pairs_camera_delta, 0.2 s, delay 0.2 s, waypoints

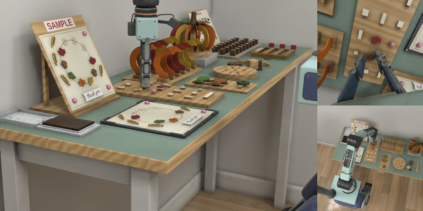R -39 -79 1539, -2 96 29, 11 29 -95, 31. Base. Camera 401, 2 -96 -28

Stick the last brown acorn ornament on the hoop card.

position x=+0 y=+0 z=+0 grip=-14 | base forward=-1 left=+0 turn_left=+0.0
